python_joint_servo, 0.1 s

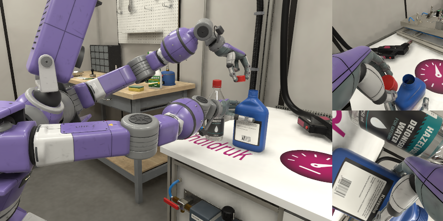R joints 123 -16 -84 45 15 -29 -14, 749 248 126, 98 -6 -18, 6 100 0, 95, tips 15 -8 124, 21 101 125, 4 102 125, -12 102 121. L joints 147 37 -75 57 70 -81 52, 719 279 265, 22 -27 -94, -88 -47 -7, 31, tips 15 -22 124, 24 -67 125, 7 -70 125, -11 -43 56. Torso joints 266. Camera 465 -666 393, -2 96 -26, 100 2 0
right.servo_j([2.140, -0.274, -1.468, 0.785, 0.256, -0.499, -0.250])
right.gripper.move(0.095)
right.move_thumb(0.015, -0.008, 0.124)
right.move_index(0.021, 0.101, 0.125)
right.move_middle(0.004, 0.102, 0.125)
right.move_ring(-0.012, 0.102, 0.121)
left.servo_j([2.559, 0.650, -1.304, 0.995, 1.223, -1.407, 0.912])
left.gripper.move(0.031)
left.move_thumb(0.015, -0.022, 0.124)
left.move_index(0.024, -0.067, 0.125)
left.move_middle(0.007, -0.070, 0.125)
left.move_ring(-0.011, -0.043, 0.056)
torso.move(0.266)

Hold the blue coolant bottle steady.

right.gripper.move(0.085)
right.move_thumb(0.015, -0.001, 0.124)
right.move_index(0.021, 0.096, 0.125)
right.move_middle(0.004, 0.096, 0.125)
right.move_ring(-0.012, 0.096, 0.121)
left.gripper.move(0.016)
left.move_thumb(0.016, -0.039, 0.120)
left.move_index(0.023, -0.061, 0.123)
left.move_middle(0.006, -0.060, 0.121)
